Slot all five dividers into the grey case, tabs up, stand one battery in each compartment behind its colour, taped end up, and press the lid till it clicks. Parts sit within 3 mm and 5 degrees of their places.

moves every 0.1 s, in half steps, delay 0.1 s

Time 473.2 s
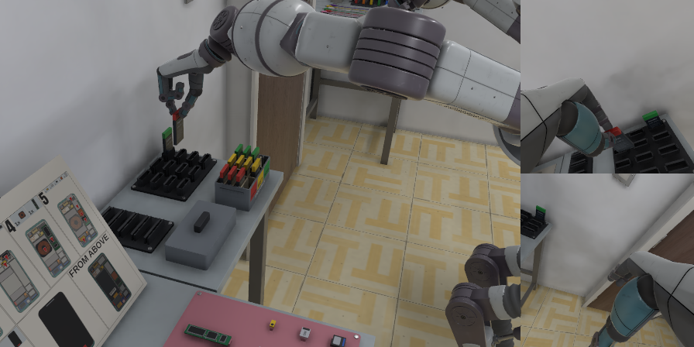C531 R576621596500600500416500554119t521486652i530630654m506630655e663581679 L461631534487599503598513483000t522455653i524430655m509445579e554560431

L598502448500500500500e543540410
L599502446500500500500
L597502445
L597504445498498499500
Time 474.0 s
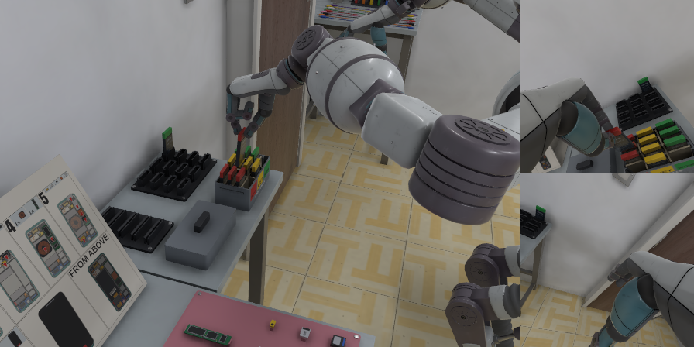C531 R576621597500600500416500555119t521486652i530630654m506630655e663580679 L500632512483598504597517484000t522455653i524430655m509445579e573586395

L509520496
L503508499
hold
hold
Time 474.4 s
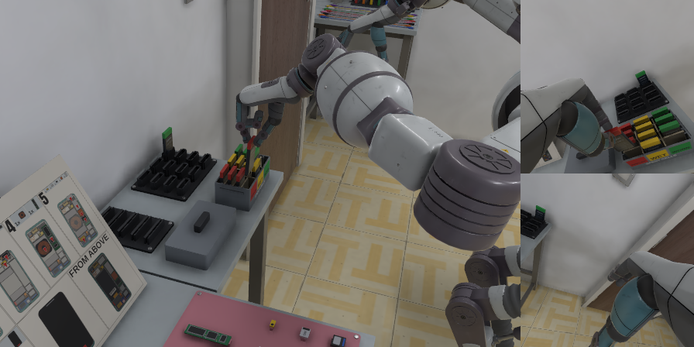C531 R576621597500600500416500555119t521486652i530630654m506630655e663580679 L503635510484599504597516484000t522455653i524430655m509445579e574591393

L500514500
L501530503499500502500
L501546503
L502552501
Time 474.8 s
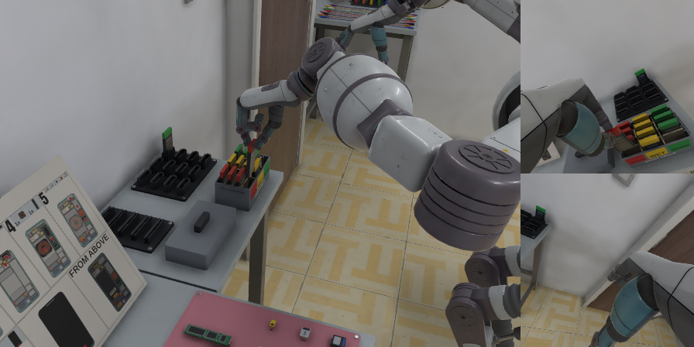C531 R576621597500600500416500555119t521486652i530630654m506630655e663580679 L503639510484599503597517484000t522455653i524430655m509445579e574592393

L501560498
L500558500
L500550500
L500534500
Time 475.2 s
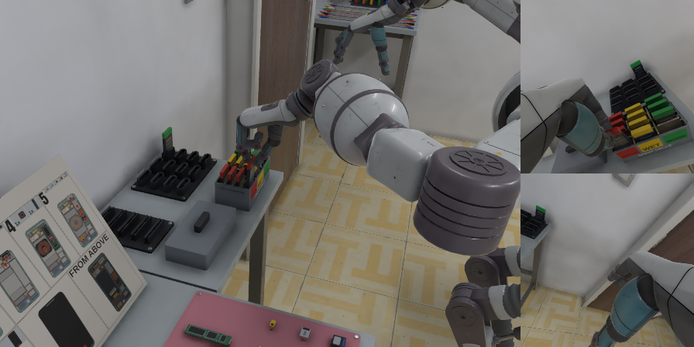C531 R576621597500600500416500555119t521486652i530630654m506630655e663580679 L503651510484599503597517484000t522455653i524430655m509445579e573594393

L501524498
L501518498
L500516500
L500514500
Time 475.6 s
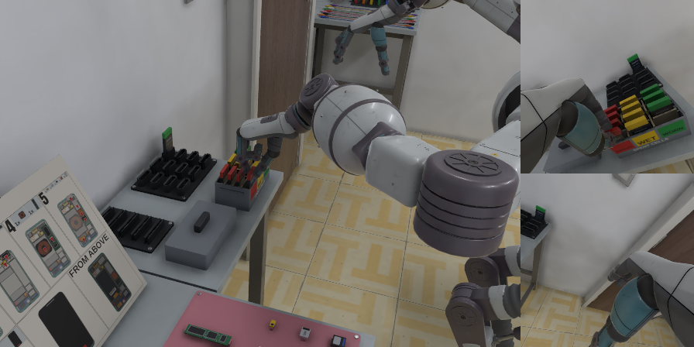C531 R576621597500600500416500555119t521486652i530630654m506630655e663580679 L504656510484599503597517484000t522455653i524430655m509445579e573594393

L500510500
hold
hold
Lt501496499i501504499
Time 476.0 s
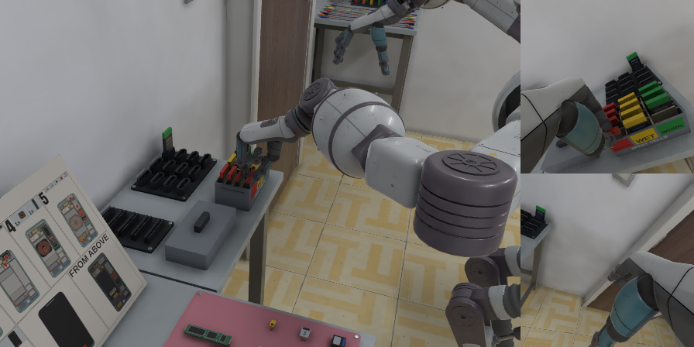C531 R576621597500600500416500555119t521486652i530630654m506630655e663580679 L504658510484599503597517484000t521454653i524430655m509445579e573594393

L499504502t500501500i500501500
Li500499500
L500502500t500501500
L501498498t500501500i500499500
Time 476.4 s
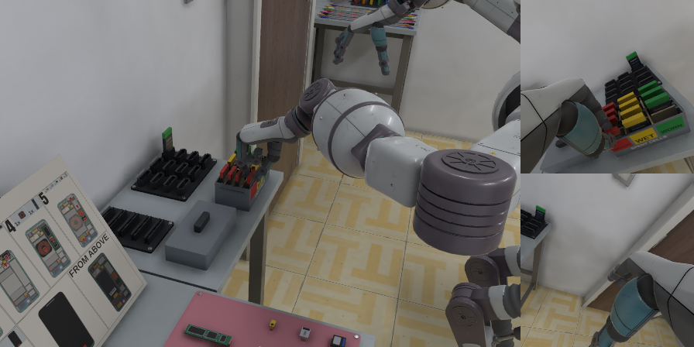C531 R576621597500600500416500555119t521486652i530630654m506630655e663580679 L503658510484599503597517484000t521456653i524428655m509445579e573594394

L503494499i499499500
L503486499t500505500i499495500m500500501
L502478501i499493499m500501506
L499468502500500496500m500501505
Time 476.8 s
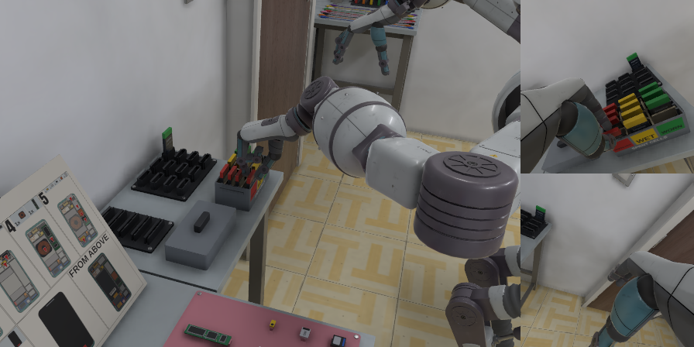C531 R576621597500600500416500555119t521486652i530630654m506630655e663580679 L504656510484599503597517484005t521460653i524424655m509445581e573595393

L492462507498500490500t501500500i500499500m500503506e492474511
L469462524498500490500t500499500m500500507e474436536
L446470546498500492500e457400563
L428480563498502495500i500501500m500498505e448390585
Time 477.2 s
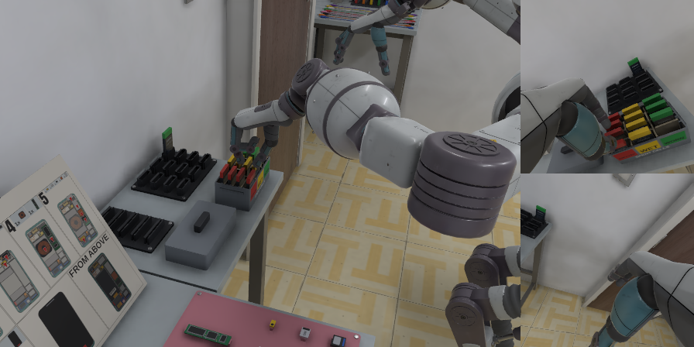C531 R576621596500600500416500555119t521486652i530630654m506630655e663581679 L500649513489599503598511484005t521460653i524423655m509447589e571589396

L422494570e447412592
L418500572
L417502571
L418502569
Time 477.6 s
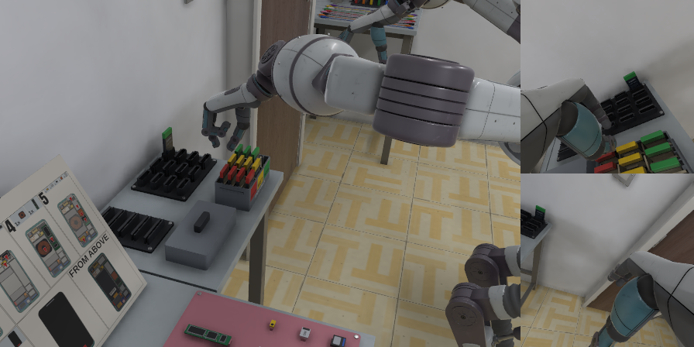C531 R576621597500600500416500555119t521486652i530630654m506630655e663580679 L482648530492600502598508483005t521460653i524423655m509446592e557566421

L418500569
L417500571
L417500571
L418502569
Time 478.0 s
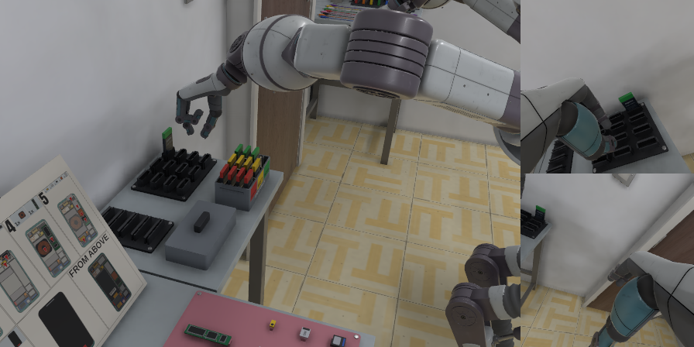C531 R576621597500600500416500555119t521486652i530630654m506630655e663580679 L464648545492600502598508483005t521460653i524423655m509446592e549560443

L419502568
L423506563
L432514555
L456522536
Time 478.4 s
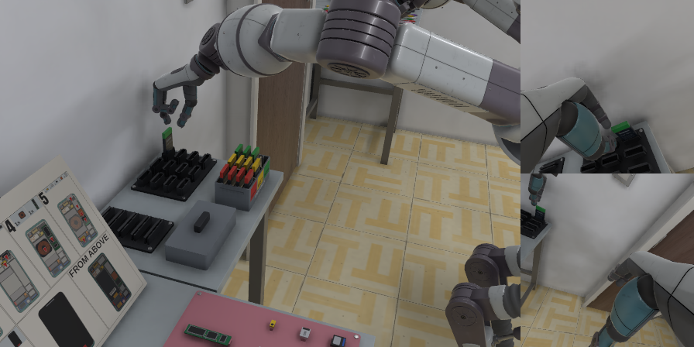C531 R576621597500600500416500555119t521486652i530630654m506630655e663580679 L449649559492600502598508483005t521460653i524423655m509446592e542561462

L479528514
L494518499
hold
hold
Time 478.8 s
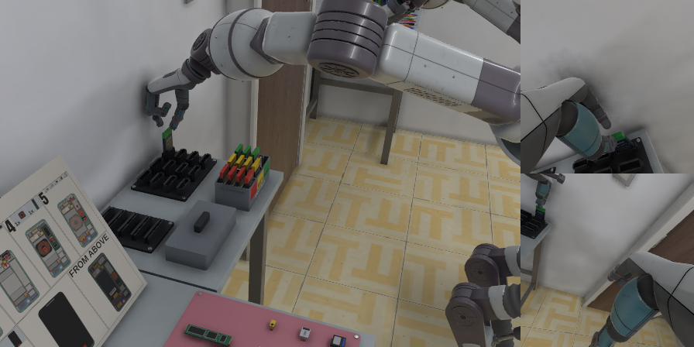C531 R576621597500600500416500555119t521486652i530630654m506630655e663580679 L446653561491600502598509483005t521460653i524423655m509446592e541564465

hold
L500512500
L500520500
L500524500
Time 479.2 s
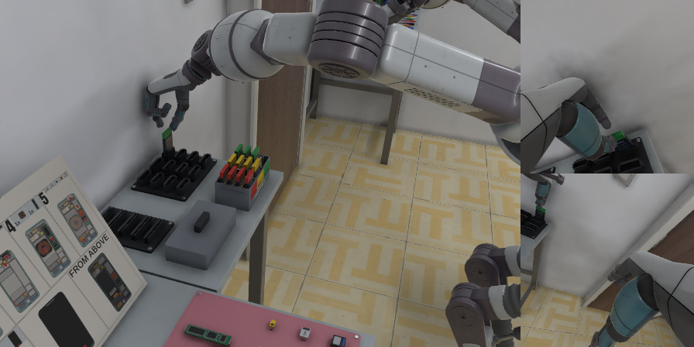C531 R576621597500600500416500555119t521486652i530630654m506630655e663580679 L446655561491600502598509483005t521460653i524423655m509446592e541564466

L498518499t500499500i500502500
L498512499t500496500i500505500
L500506500t500496500
Lt500496500i501506500
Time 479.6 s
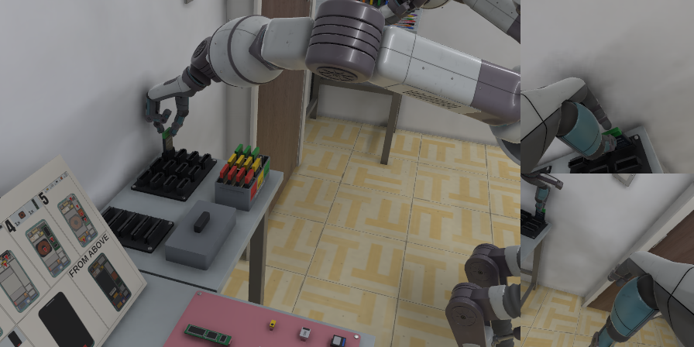C531 R576621597500600500416500555119t521486652i530630654m506630655e663580679 L446657561491600502598510483000t521457653i524427655m509446592e540565466

Lt500496500i501506500
Lt500498500i500504500
Lt500497499i500503498
Lt501493498i501506497m500500496
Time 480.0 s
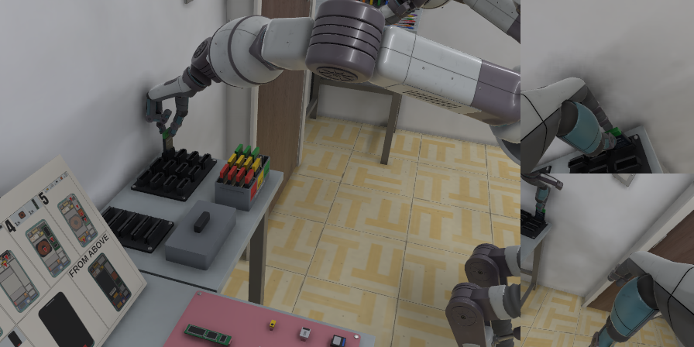C531 R576621597500600500416500555119t521486652i530630654m506630655e663580679 L446657561491600502598510483000t521456654i524430656m509446592e540565466

Lt501492497i501507497
Li501508498m500500496
Lt501493498m500500496
L500496500m500500496
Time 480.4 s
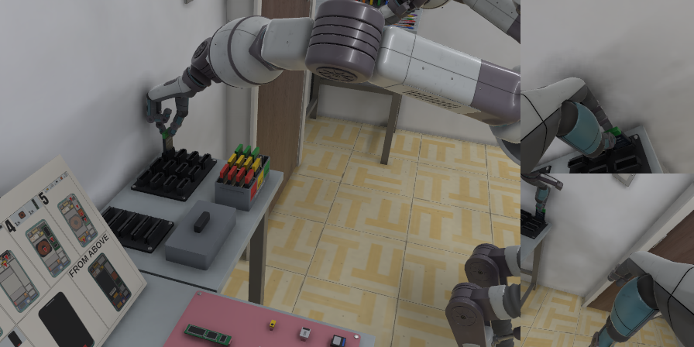C531 R576621597500600500416500555119t521486652i530630654m506630655e663580679 L446658561491600502598510483000t521455653i524430655m509445588e540565466

L500482500m500500496
L500464500e505492491
L500440500m500500496
L503422499
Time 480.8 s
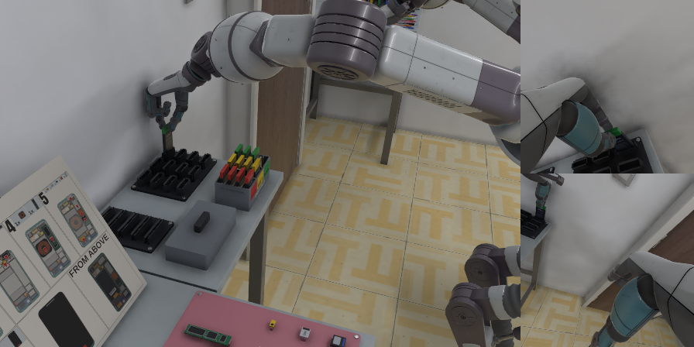C531 R576621597500600500416500555119t521486652i530630654m506630655e663581679 L446651561491600502598510483000t521455653i524431655m509445583e541564465

L508406498m500500496
L520406492
L551432482
L580464468501500503500
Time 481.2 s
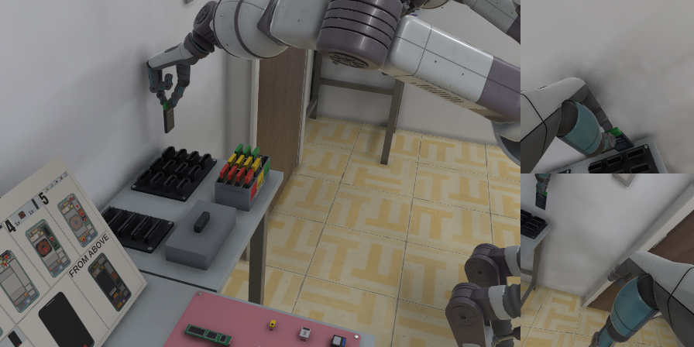C531 R576621597500600500416500555119t521486652i530630654m506630655e663580679 L451633559490599503598510483000t521455653i524431655m509445579e546556459

L598488461
L602498461501500503500
L602502461
L602502461499500502500e530502427
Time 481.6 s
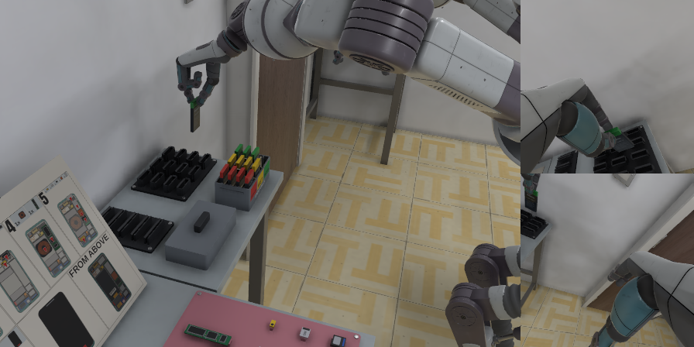C531 R576621596500600500416500555119t521486652i530630654m506630655e663581679 L469631552487599504598513483000t521455653i524431655m509445579e551553446

L602502461e529508429
L604502462500498500500e529512434
L602502461500498500500
L602502461499500502500
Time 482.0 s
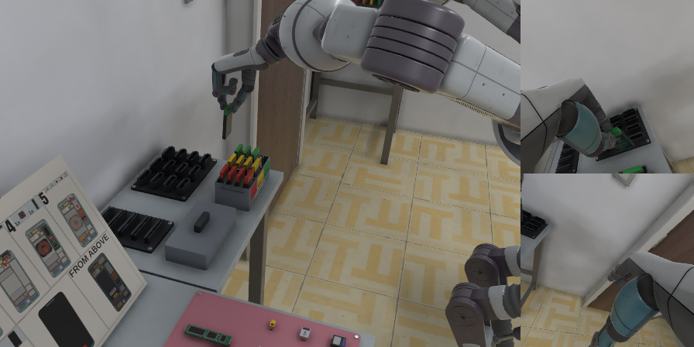C531 R576621597500600500416500555119t521486652i530630654m506630655e663581679 L491631544485599504597515484000t521455653i524431655m509445579e557554431

L596504465
L585508468500500500500
L556518480
L528526490
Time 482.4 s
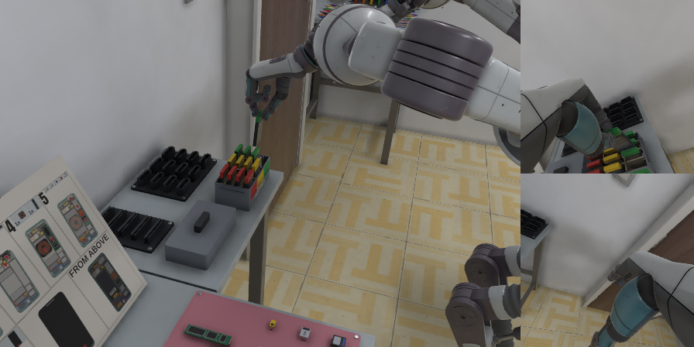C531 R576621597500600500416500555119t521486652i530630654m506630655e663581679 L509632537483598505597518484000t521455653i524431655m509445579e563558418

L508520498
L503508499
hold
hold
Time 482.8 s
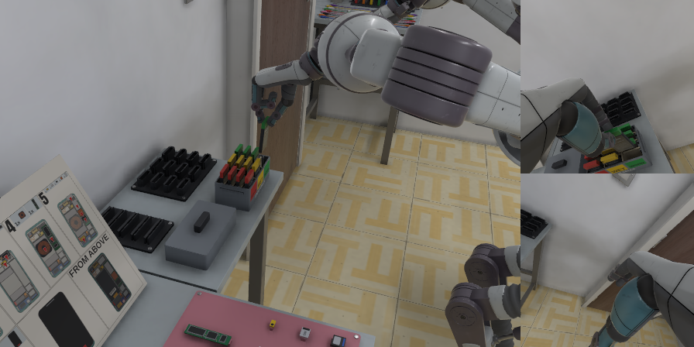C531 R576621597500600500416500555119t521486652i530630654m506630655e663581679 L511635536484599504597517484000t521455653i524431655m509445579e563560417

L499514497
L499532497
L499548497
L498552499
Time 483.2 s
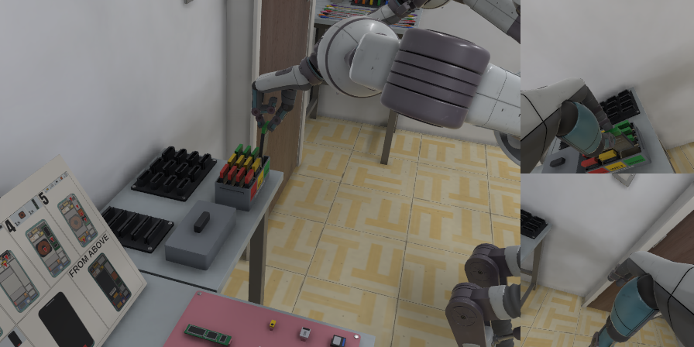C531 R576621597500600500416500555119t521486652i530630654m506630655e663581679 L511641535484599504597516484000t521455653i524431655m509445579e562562417

L500556500
L502558501
L502550501
L499538502
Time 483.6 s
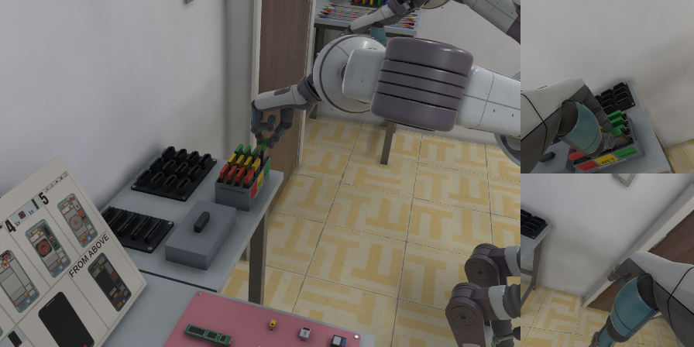C531 R576621597500600500416500555119t521486652i530630654m506630655e663580679 L511653535484599504597516484000t521455653i524431655m509445579e559565420

L499526502
L500520500
L500516500
L500514500
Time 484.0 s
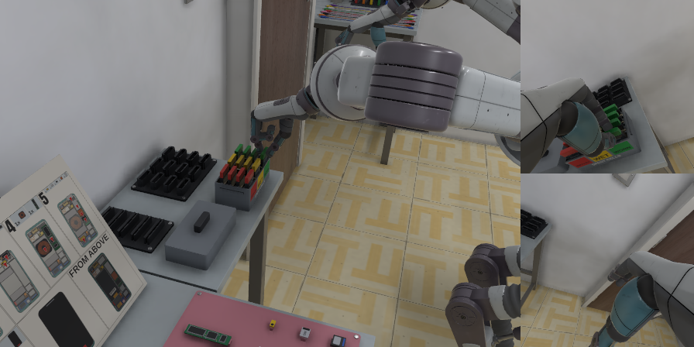C531 R576621597500600500416500555119t521486652i530630654m506630655e663580679 L511657536484599504597516484000t521455653i524431655m509445579e557566421

hold
hold
L500504500t501494498i501505498m500499500
L500506500t500498500i500502500
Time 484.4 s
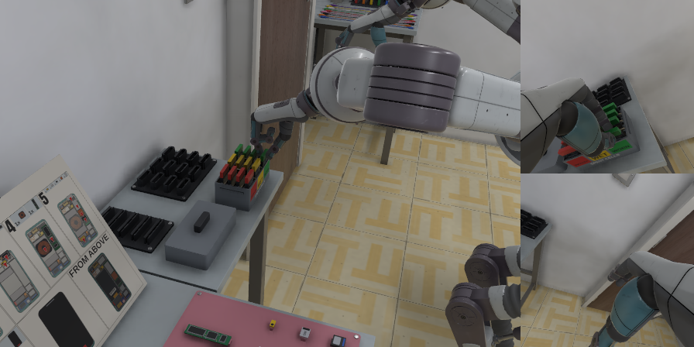C531 R576621597500600500416500555119t521486652i530630654m506630655e663581679 L511658536484599504597517484000t521455653i524430655m509445579e557567421

Lt500501500i500499500m500501500
Lm500501500
L501500498t500501500
L503496499t500501500i500499500
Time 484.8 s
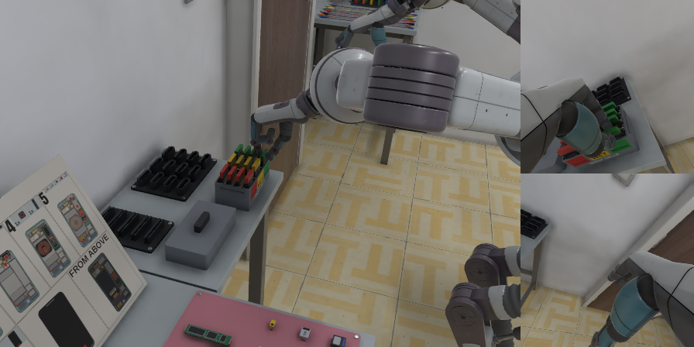C531 R576621597500600500416500555119t521486652i530630654m506630655e663581679 L511659536484599504597516484000t521456653i524429655m509446579e557567421

L503486499t500503500i499497500
L503478499t501507500i499492500m500500502
L500472500498504495500t500505500i499494500m500500505
L495468497497506489500t501500500i500499500m500500510
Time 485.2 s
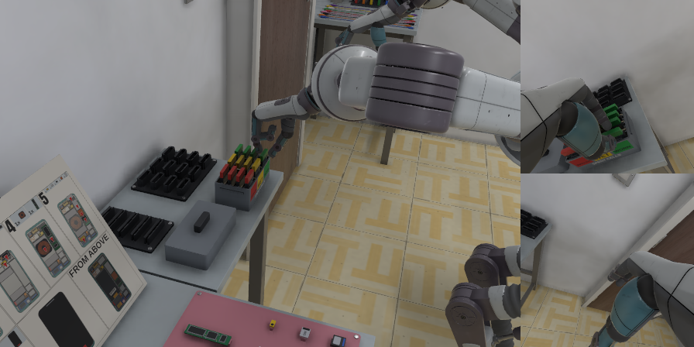C531 R576621597500600500416500555119t521486652i530630654m506630655e663581679 L512656535484599504597516484006t521461653i524424655m509446580e558566420

L484462478496508486500t500501500i500499500
L471462453496508486500t500505500i499495500
L459476428498506492500t500505500m499500503
L450492412m499500503e539576419
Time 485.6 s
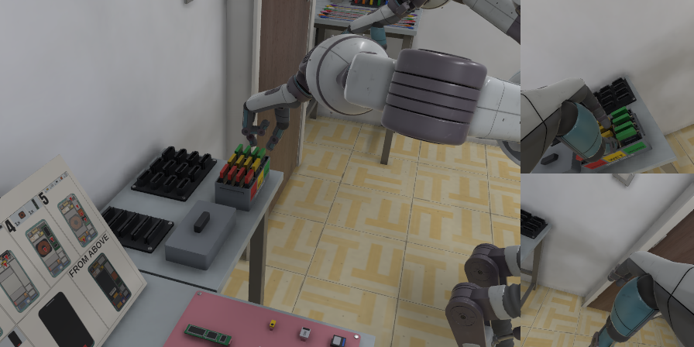C531 R576621597499600500416500555119t521486652i530630654m506630655e663581679 L507648527494600502597507477013t521465653i523419655m509446590e565569410

L446500406e540592421
L446502406m500500502e539598430
L448500406498500499500e538602441
L448500406
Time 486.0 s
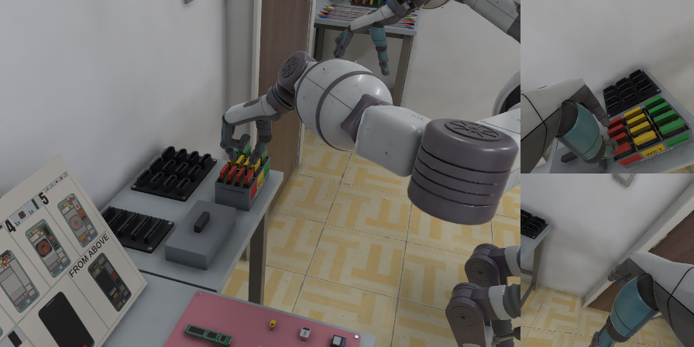C531 R576621597499600500416500555119t521486652i530630654m506630655e663580679 L495648507494600502597506477014t521466653i523418655m508446592e573590394

L448502406
L446502406
L446502406
L449506409
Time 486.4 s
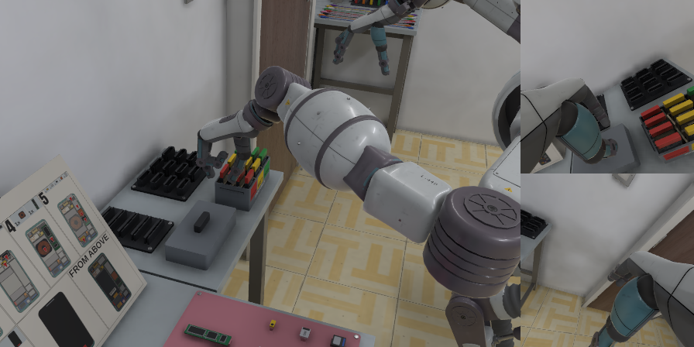C531 R576621597499600500416500555119t521486652i530630654m506630655e663580679 L484648487495600502597506477014t521466653i523417655m508446593e580611387

L459526428
L472548451
L486550475
L496538491
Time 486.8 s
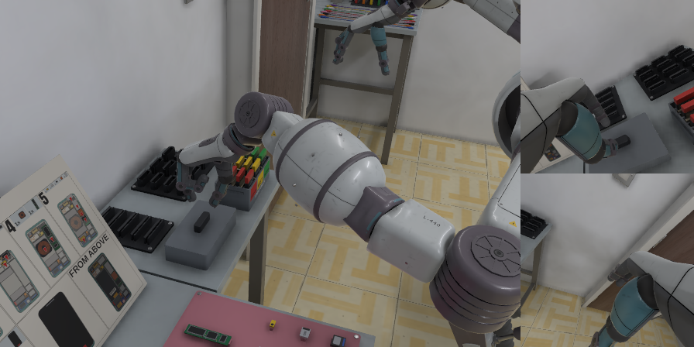C531 R576621597500600500416500555119t521486652i530630654m506630655e663580679 L477655476495600502597506477014t521466653i523417655m508446593e584623386

L502520501
hold
hold
hold
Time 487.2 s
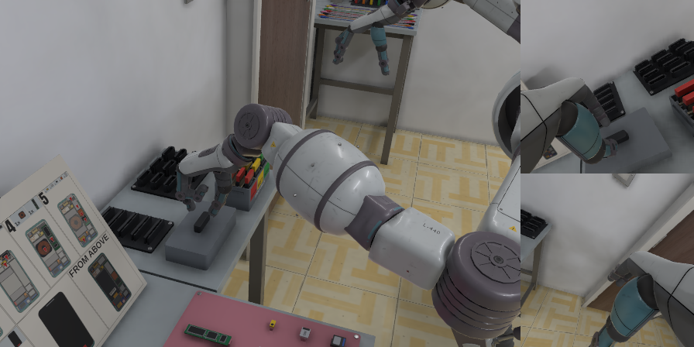C531 R576621597500600500416500555119t521486652i530630654m506630655e663580679 L478658476494600501597506477014t521466653i523417655m508446593e584624385

L498510499
L497522496
L499528497
L501526498
L500524500
